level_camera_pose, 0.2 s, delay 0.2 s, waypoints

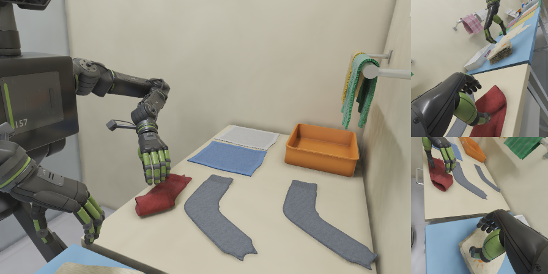R -222 349 431, 1 100 0, 93 -1 37, 48, tips 15 15 124, 21 78 126, 4 78 125, -13 79 121, -27 81 109. L -135 401 740, 15 91 -38, -31 41 86, 60, tips 15 -9 125, 21 -84 125, 4 -85 125, -13 -85 122, -27 -87 109. Base. Camera 1293, 2 34 94, 100 -5 0
R445587358501600500593499537048t500500500i500500500m500500500r500500500l500500500 L466600435515591462469541586060t500500500i500500500m500500500r500500500l500500500 B500500500

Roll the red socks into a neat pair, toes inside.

R444587358501600500593499537048i500501500 L467598433509597479466523591061l499500500
